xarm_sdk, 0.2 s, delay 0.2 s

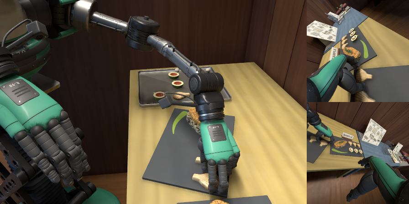R 466 -183 226, 0 0 -100, 100 0 0, 96, tips 15 -12 123, 21 106 124, 4 106 125, -13 107 122, -28 104 102. L 646 67 34, 0 1 -100, -65 76 1, 54, tips 16 -12 124, 24 -81 125, 6 -81 126, -10 -40 64, -21 -39 57. Base. Camera 773 -359 504, -47 72 -51, 85 52 -4
right.set_servo_cartesian([465.7, -182.7, 225.8, -179.9, 0.0, 89.9])
right.set_gripper_position(850)
right.move_thumb(15.0, -12.0, 123.1)
right.move_index(21.1, 105.6, 124.2)
right.move_middle(4.0, 106.3, 125.3)
right.move_ring(-12.5, 106.7, 121.6)
right.move_little(-28.1, 104.3, 102.2)
left.set_servo_cartesian([645.9, 67.2, 34.0, 179.6, 0.3, -139.3])
left.set_gripper_position(479)
left.move_thumb(15.5, -12.0, 124.3)
left.move_index(23.9, -80.9, 125.2)
left.move_middle(6.0, -81.3, 125.7)
left.move_ring(-9.6, -40.4, 64.3)
left.move_little(-21.3, -39.5, 57.5)
base.move(0.0, 0.0, 0.0)

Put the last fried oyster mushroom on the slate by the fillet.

right.set_servo_cartesian([465.5, -182.6, 226.0, -180.0, 0.0, 89.9])
left.set_servo_cartesian([611.0, 116.2, 77.0, 179.7, 0.5, -144.3])
left.set_gripper_position(506)
left.move_thumb(14.6, -11.0, 124.3)
left.move_index(23.9, -83.0, 125.2)
left.move_middle(6.0, -83.3, 124.7)
left.move_ring(-9.7, -40.5, 65.2)
left.move_little(-20.8, -38.8, 59.4)
